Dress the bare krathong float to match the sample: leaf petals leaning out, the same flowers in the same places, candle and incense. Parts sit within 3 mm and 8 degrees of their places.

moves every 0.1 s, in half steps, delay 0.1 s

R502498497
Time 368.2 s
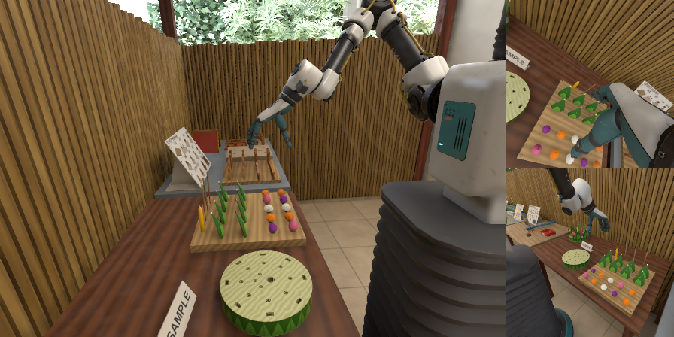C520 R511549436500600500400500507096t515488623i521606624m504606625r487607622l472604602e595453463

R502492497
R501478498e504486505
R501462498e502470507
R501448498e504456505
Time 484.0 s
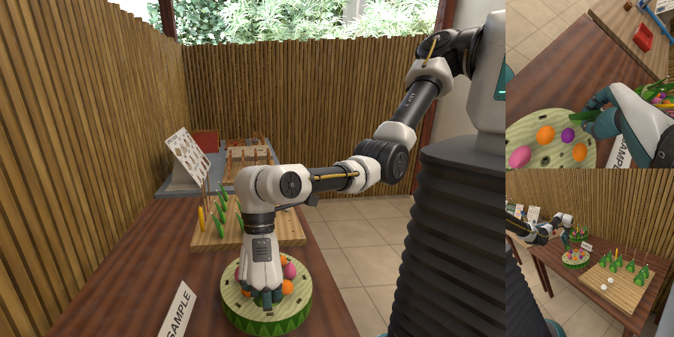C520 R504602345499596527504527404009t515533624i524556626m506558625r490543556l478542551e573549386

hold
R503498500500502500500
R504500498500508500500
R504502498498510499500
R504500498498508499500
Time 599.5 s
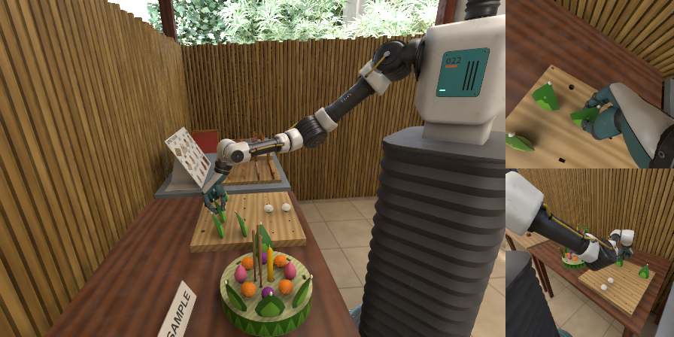C520 R463611452528595484404528495009t515534624i524558625m506558625r490540562l479540556e552548477

R504450495r500500497l500500498
R504442488r500501497l500500498
R506436469
R510434447r500501498l500501498
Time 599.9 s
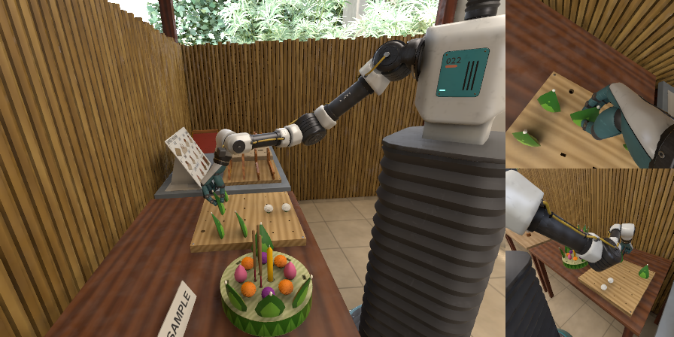C520 R464600449528595484404528496009t515534624i524558625m506558625r490541559l479540553e552546481

R515438418
R519448396
R522464380r499501499l500501499
R521478375500500500500
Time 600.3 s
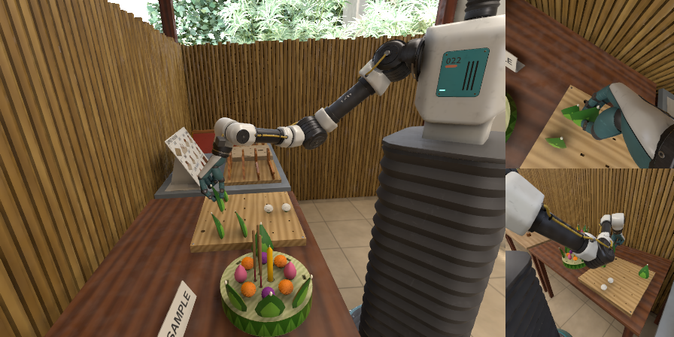C520 R467589428528595484404528496009t515534624i524558625m506558625r490541557l478541552e551550468

R522488373
R521496375500502500500m500495498r500501499
R522504376
R524508377
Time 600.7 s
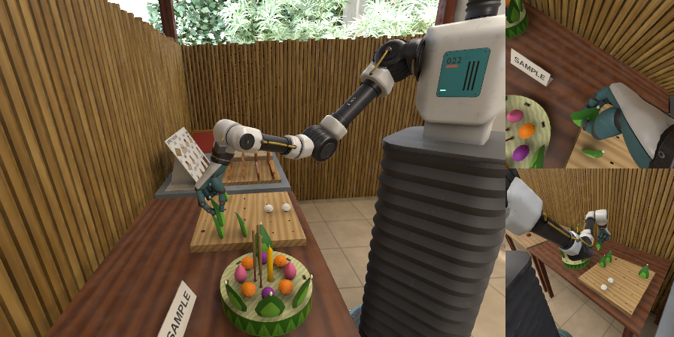C520 R471589401528595484404528497009t515534624i524558625m506558625r490542556l478542551e553552443

R523516381
R520522392
R517528412
R514530433
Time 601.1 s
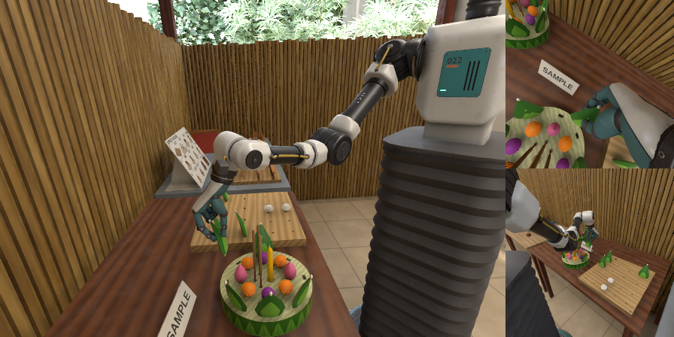C520 R474594378528595484404528496009t515534624i524558625m506558625r490542556l478542551e556548424

R509532456
R507530475
R506522489
R504514495
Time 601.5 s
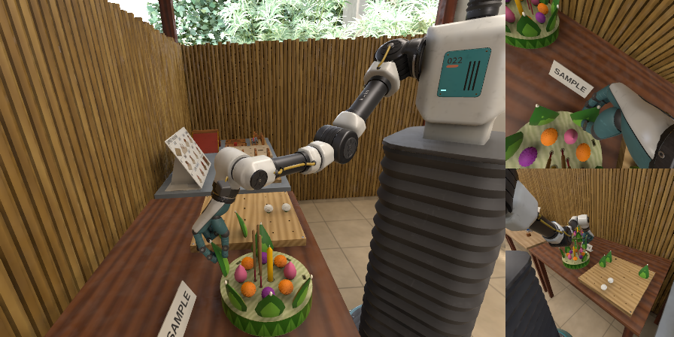C520 R475601371528595484404528496009t515534624i524558625m506558625r490542556l478542551e557546419

hold
hold
Rt500511497
hold
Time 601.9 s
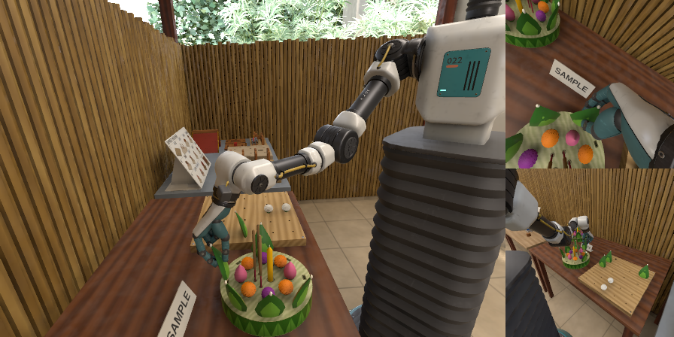C520 R475602371528595484404528496009t515534624i524558625m506558625r490542556l478542551e557546418

hold
hold
R503496502
hold
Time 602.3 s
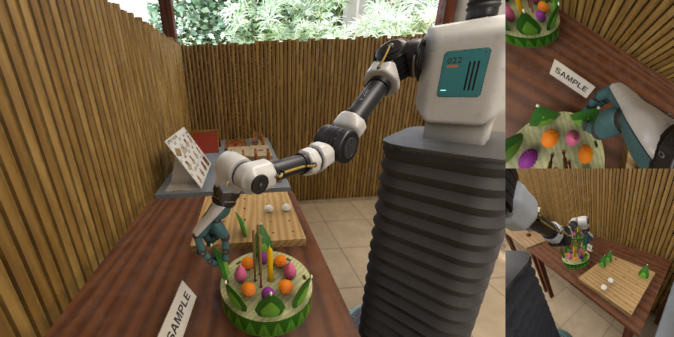C520 R475602371528595484404528496009t514534624i524558625m506558625r490542556l478542551e557546419

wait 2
R503498500
R502502497
R504502495
R502502497
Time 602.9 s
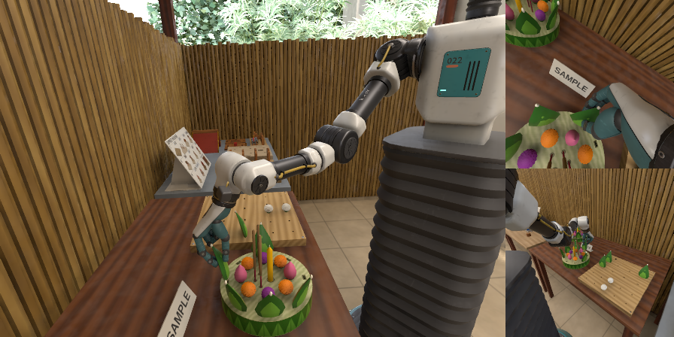C520 R475603371528595484404528496009t514534624i524558625m506558625r490542556l478542551e557545418

R503502500
R503502500
R504502501
R503502500
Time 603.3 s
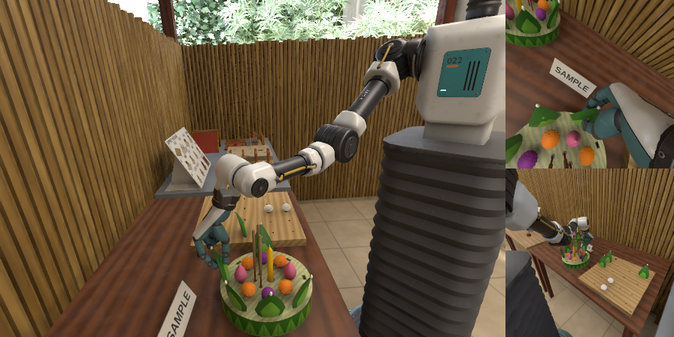C520 R475604371528595484404528496009t514534624i524558625m506558625r490542556l478542551e557545418

R503502500
R503502500
R504504501
R504506501
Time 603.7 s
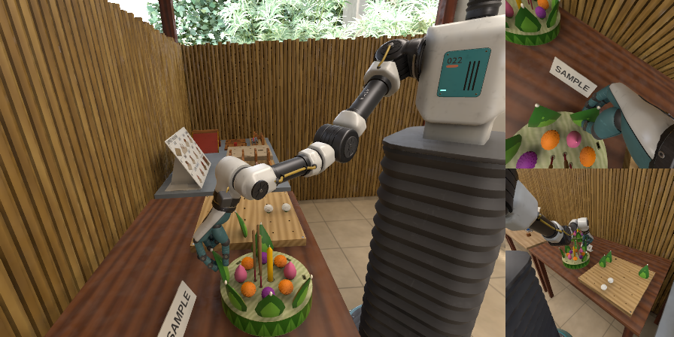C520 R475606371528595484404528496009t514534624i524558625m506558625r490542556l478542551e557545418

R503506500
R503506500
R503506500
R504506501
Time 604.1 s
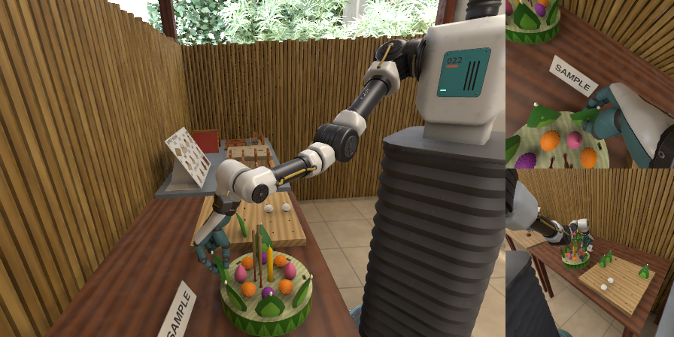C520 R475608371528595484404528496009t514534624i524558625m506558625r490542556l478542551e556544417

R502502501
R503500502
hold
hold
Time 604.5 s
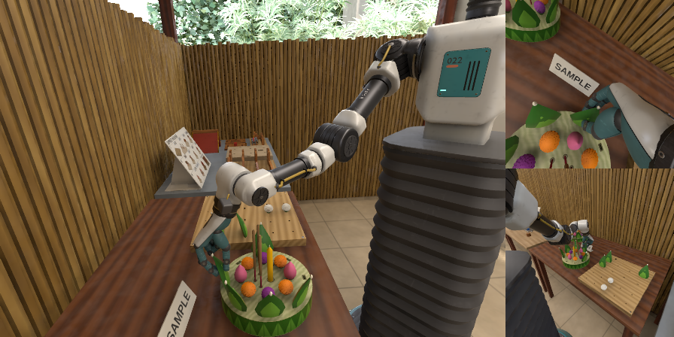C520 R475609371528595484404528496009t514534624i524558625m506558625r490542556l478542551e556544417

R503496500
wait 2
Rt501506498i500497499m500497499
Rt501500500i500499500m500499500
Rt500498500i500502500m500502500
Rt500496500i500505500m500505500
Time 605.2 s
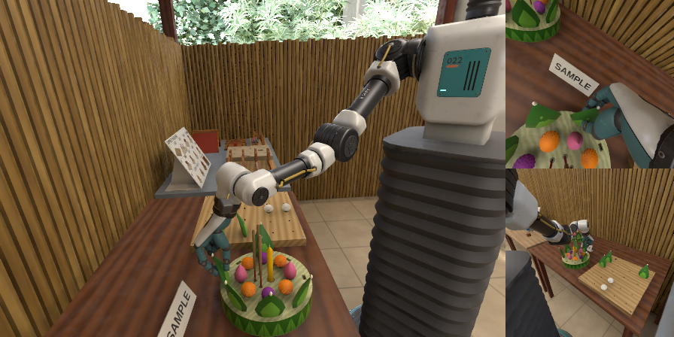C520 R475609371528595484404528496011t514533625i524558626m506559625r490542556l478542551e556544417

Rt500493500i500510500m500509500r500499502l500499501
Ri500508500r500497503l500499504
Rr500498506l500499503
Rt501499500m500501500r500499504l501499505
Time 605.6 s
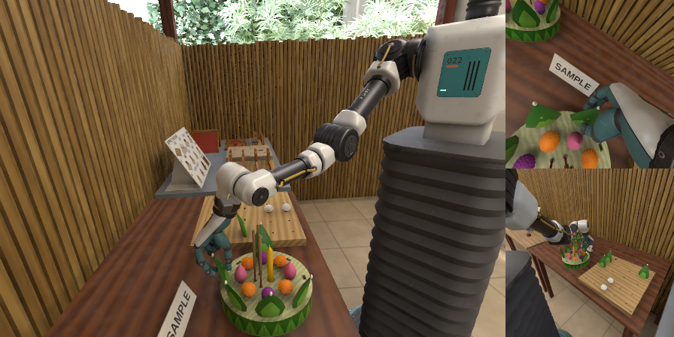C520 R475609371528595484404528496026t514526625i524567625m506567625r490540559l478541553e556544417

Rr500500503l501499504
Rr500500502l501499504
Rr500500502
R503494500r500500502
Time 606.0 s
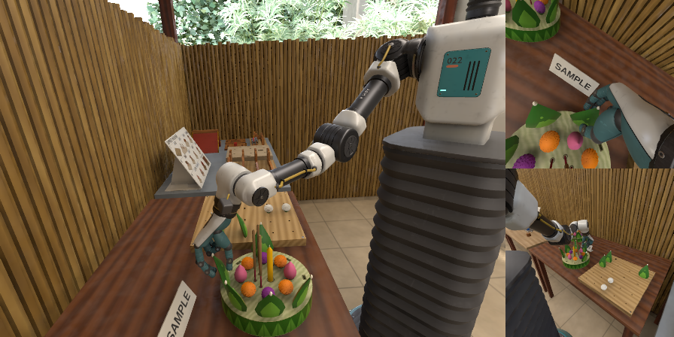C520 R475609371528595484404528496027t515526625i524568625m506568625r490540563l479539558e556544417

R502490501r500500502l500500501
R500488500r500500502
R499482502
R496472499
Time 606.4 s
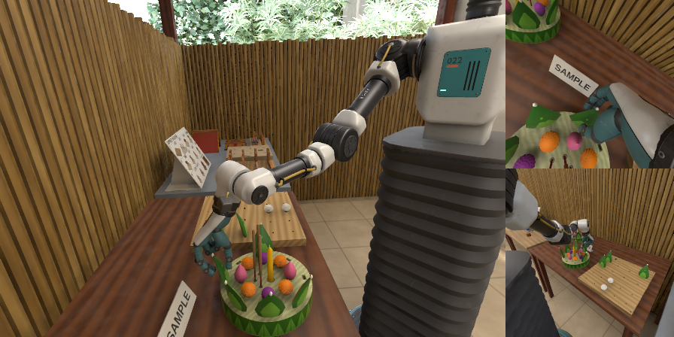C520 R475607371528595484404528496027t515526625i524568625m506568625r490540566l479539559e556544417

R491462498
R490454500
R489450504
R487450510
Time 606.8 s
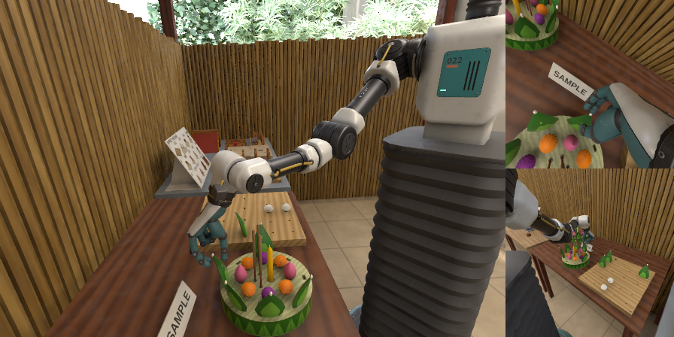C520 R472599371528595484404528497027t515526625i524568625m506568625r490540566l479539559e554542417

R484452528
R481452554503500500500
R479458583504498501500
R481468604504498501500
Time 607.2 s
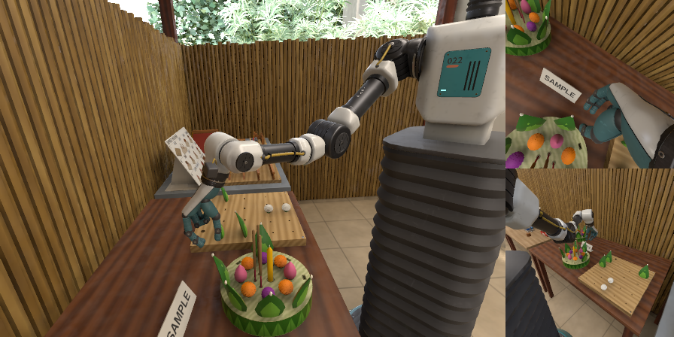C520 R468590382528595485404527497027t515526625i524568625m506568625r490540566l479539559e551543424

R481476619504498501500
R482482625506498499500
R483488623
R485492625506498499500
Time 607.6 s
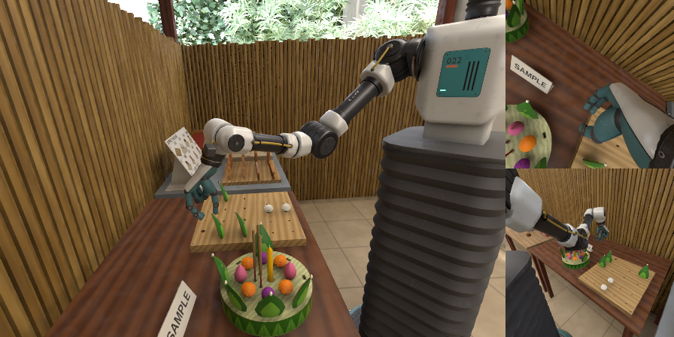C520 R463587408528595489404527496027t515526625i524568625m506568625r490540566l479539559e548547443

R486492626
R486494626504498501500
R486496626504498501500
R488498624506498499500
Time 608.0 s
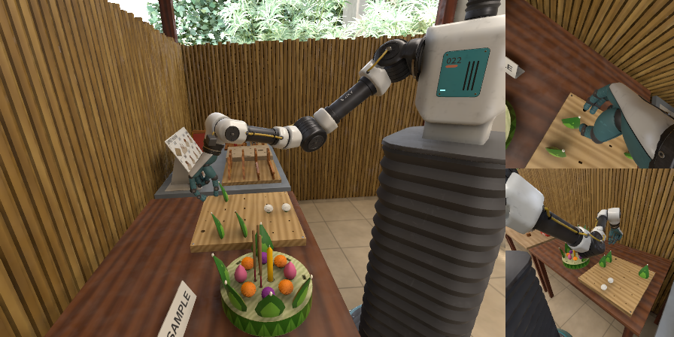C520 R460586435528596492404527496027t515526625i524568625m506568625r490540566l479539559e546545465

R488500624504498501500
R489504625504498501500
R490504624504498501500
R490506624506498499500
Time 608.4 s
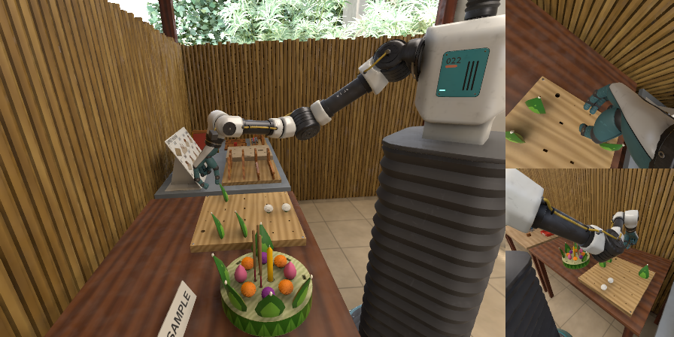C520 R457588462528596496404528495027t515526625i524568625m506568625r490540566l479539559e546539483

R492510618506500502500
R494514609504500501500
R498516597504498501500
R499518580
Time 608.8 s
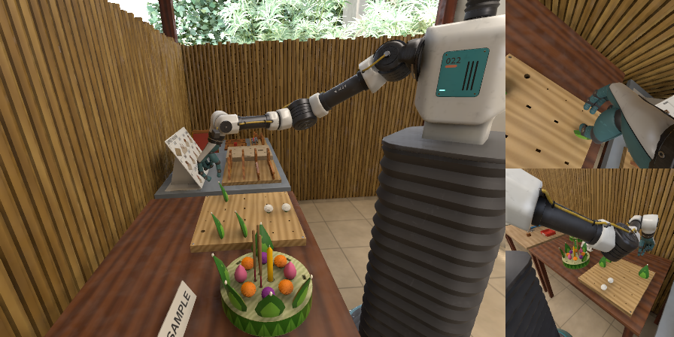C520 R455591486528596499404528495027t515526625i524568625m506568625r490540566l479539559e546532490

R505522559504500501500
R509524537
R511522521
R508516509
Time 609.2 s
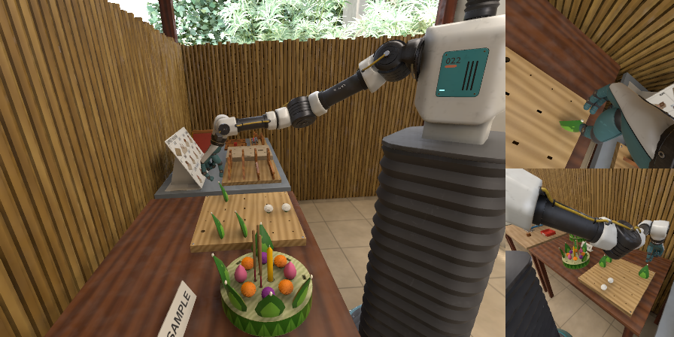C520 R455597496528596501404528495027t515526625i524568625m506568625r490540566l479539559e545532490

R507506500
R507500498
hold
hold
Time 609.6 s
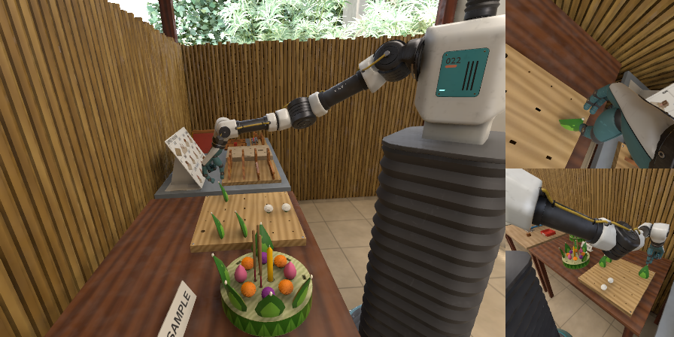C520 R456599496528596501404528495027t515526625i524568625m506568625r490540566l479539559e546532490

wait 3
R507494498
R508494496
hold
R504494498
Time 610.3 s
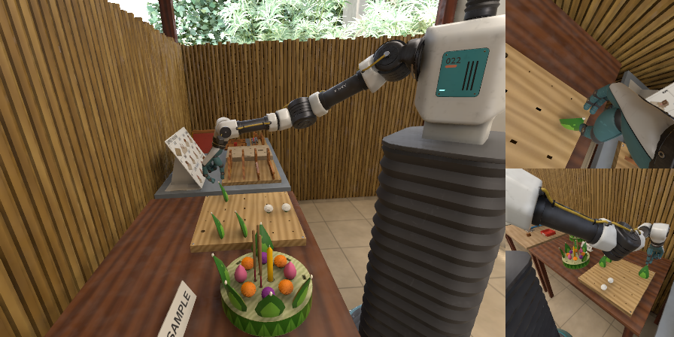C520 R456599496528596501404528496027t515526625i524568625m506568625r490540566l479539559e546532491

hold
hold
R507500498
R508508499
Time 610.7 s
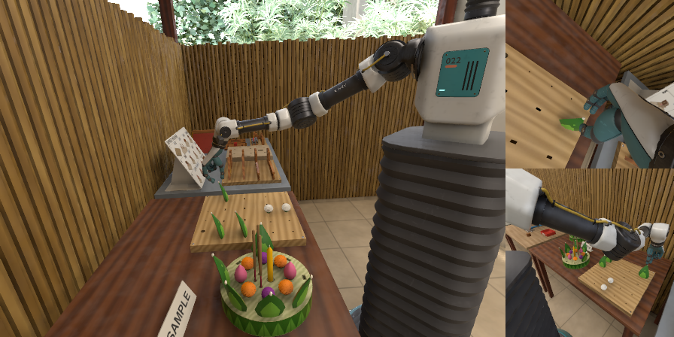C520 R456599496528596501404528496027t515526625i524568625m506568625r490540566l479539559e546532490

R511520499
R514530498
R518536499
R518538499
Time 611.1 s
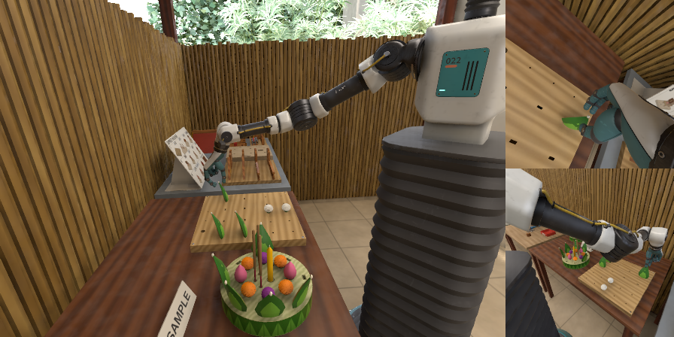C520 R458606496528596501404528495027t515526625i524568625m506568625r490540566l479539559e547535489

R517534501
R516528499t500506500i500495500m500495500
R513518500
R510508500t500506500i500495500m500495500
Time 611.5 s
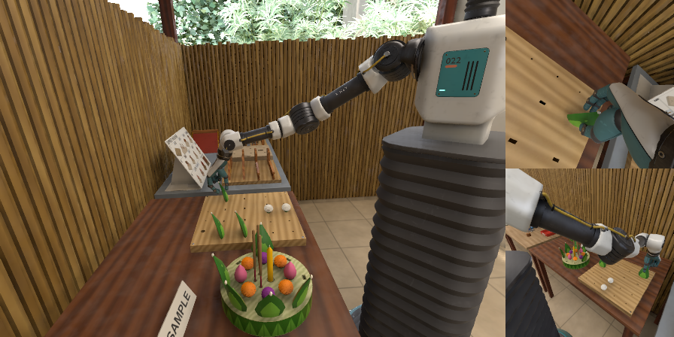C520 R460613496528596501404528495019t515530625i524564626m506564626r490540566l479539559e548537487

R507500498t500505500i500495500m500495500
Rt500505500i500495500m500495500
Rt500505500i500494500m500495500
Rt500501500i500496500m500499500
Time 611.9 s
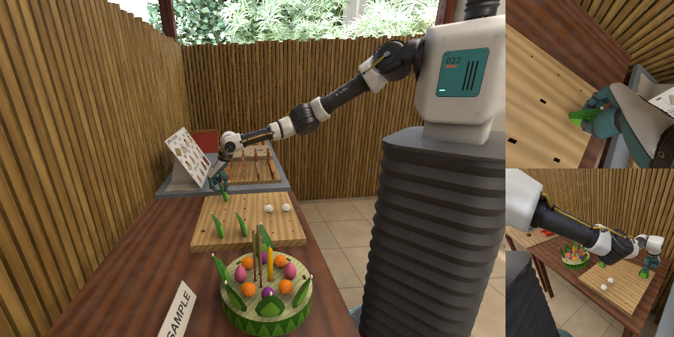C520 R460613496528596501404528495011t515533625i524559626m506559626r490540566l479539559e548538487

Rt500506498i499498499m500498499
Rt501511496i499497498m500496497r500501498l500500498
Rt501514495i499496498m500494497r500500497l501500497
R505490496i499495498
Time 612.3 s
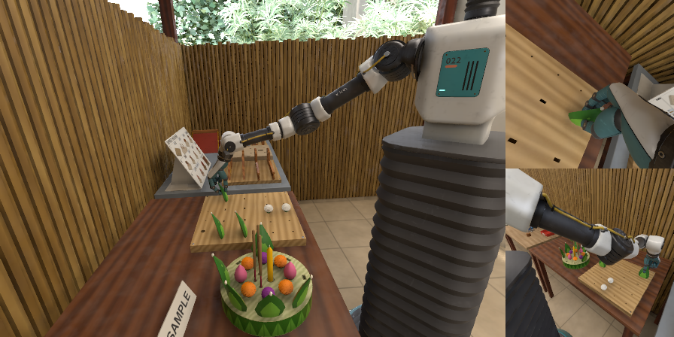C520 R460613496528596501404528495009t515535624i524559625m506559625r490540564l479539558e548538487

R507482498i499493498r500500497l501501497
R506470499r500500497
R504460501l500500498
R508450493r500500497l500500498
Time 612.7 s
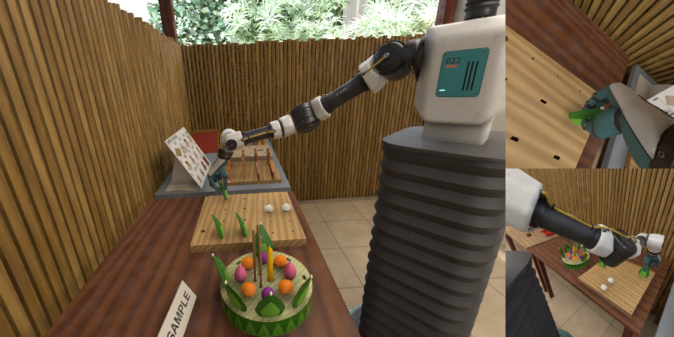C520 R461609496527596501404527495009t515535624i524559625m506559625r490540561l479540555e550536492

R515446484500502500500
R527444465500508500500i498494498r500501497l500501498
R540444445500514500500
R554450420500518500500
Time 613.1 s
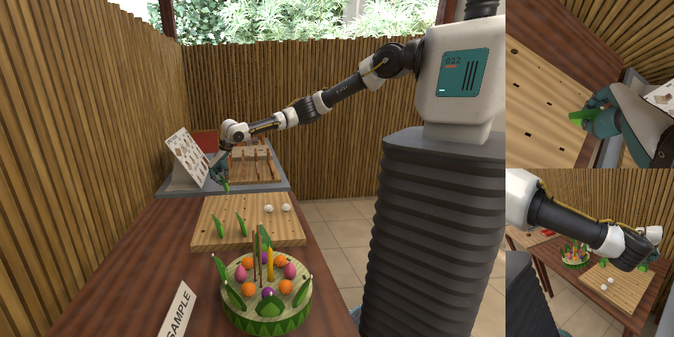C520 R465598489527596500404527501009t515535624i524559626m506559625r490541558l479541553e555529505

R561458401498522499500i499494498r500501499l500501498
R561466391498526499500
R555470386498528499500
R549476381498528499500r499501499
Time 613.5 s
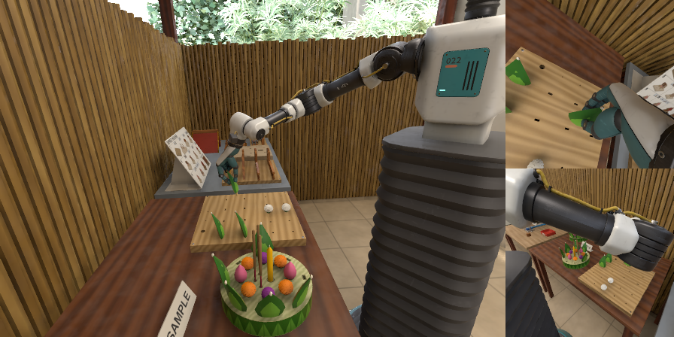C520 R478591467526596495405527518009t515535624i524559625m506559625r490542557l478542551e557527509

R540480379500526500500
R534484374501526498500
R526486371501526498500
R520492366498528499500
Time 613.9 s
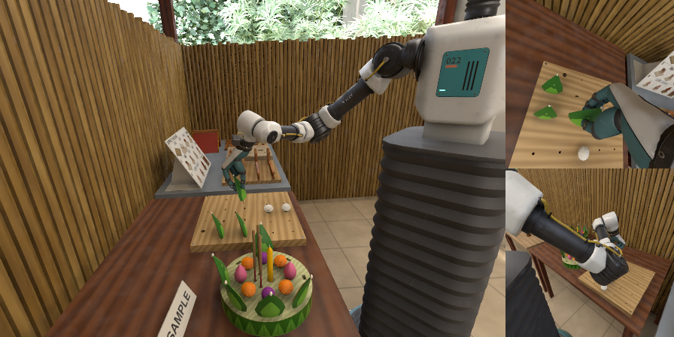C520 R485588441525596490411527536009t515535624i524559625m506559625r490542556l478542551e560554482

R514496367500528500500
R509502368501526498500
R502508370501524498500
R494516380500524500500
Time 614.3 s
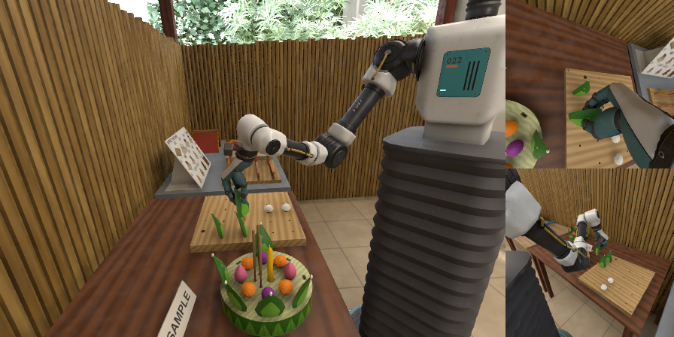C520 R486588413523596485420528553009t515535624i524559625m506559625r490542556l478542551e562560444

R492522393500522500500
R493530414500516500500
R494536435500512503500
R496540459500508503500
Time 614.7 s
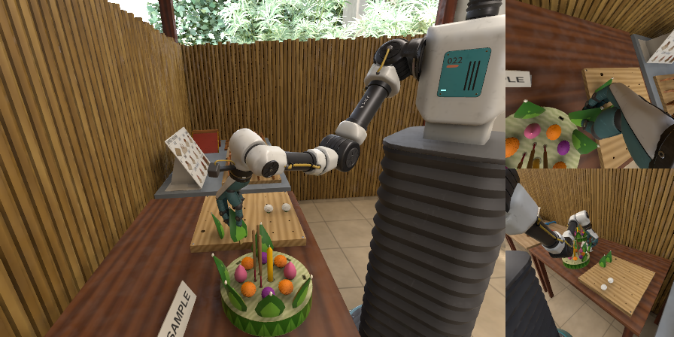C520 R483595394521596482428528563009t515535624i524559625m506559625r490542556l478542551e562554425

R499536479499506502500
R499526492
R501514498
R503504500
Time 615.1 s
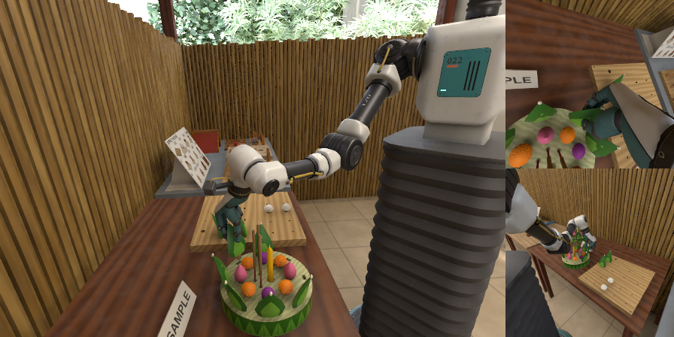C520 R482602391520596481429528565009t515535624i524559625m506559625r490542556l478542551e562552422

hold
Rt502512497r500501499
hold
hold
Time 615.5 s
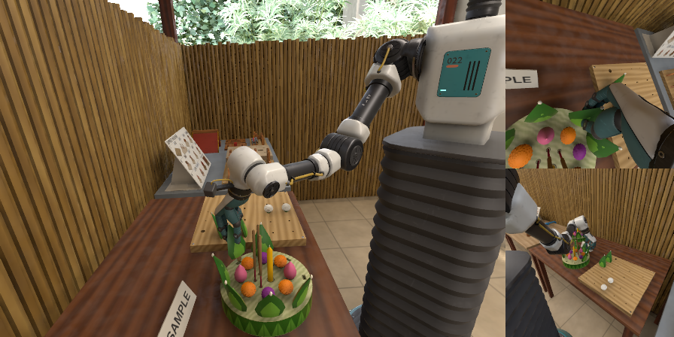C520 R483602391520596481429527565009t515535625i524559626m506559625r490543556l478542551e562553422

hold
R502496501
R500496503
hold
hold
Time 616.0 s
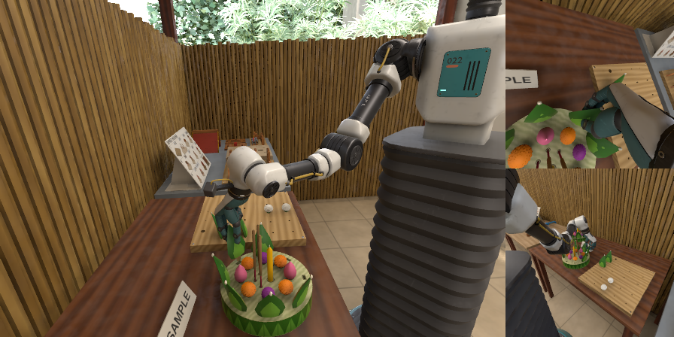C520 R482602391520596481429527565009t516535625i524559626m506559625r490543556l478542551e562552422

hold
R503498500
R504502498
R504504498
R504502498
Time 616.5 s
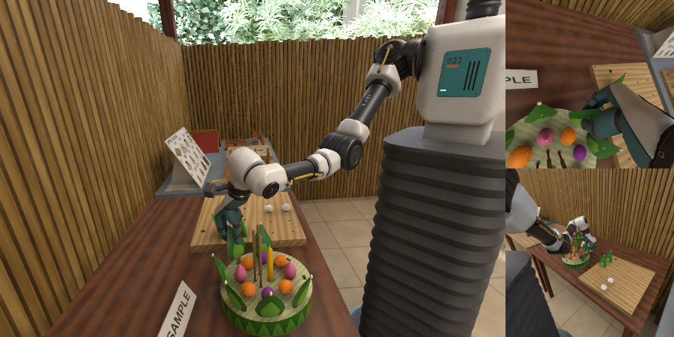C520 R482603391520596481429527565009t516535625i524559626m506559625r490543556l478542551e562552422

R503502500
R503502500
R503502500
R503502500
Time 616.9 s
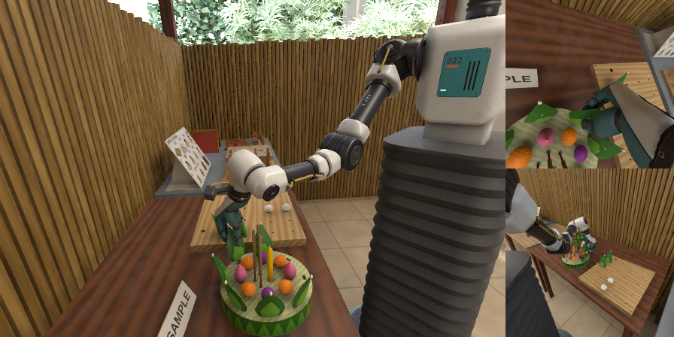C520 R482604391520596481429528565009t516535625i524559626m506559625r490543556l478542551e562552422

R503502500
R503504500
R503504500
R503506500
